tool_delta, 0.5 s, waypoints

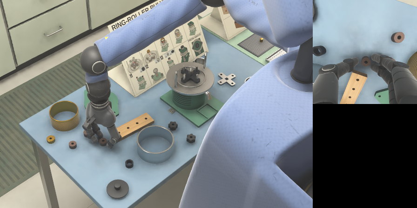R -168 1334 1133, 0 100 -1, -82 0 57, 34, tips 0 -29 177, 15 28 178, -15 28 178. Base. Camera 1360, 1 71 70, 100 -1 0

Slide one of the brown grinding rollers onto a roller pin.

R500500500500500500481t500510500i500489500m500491500 B500500500
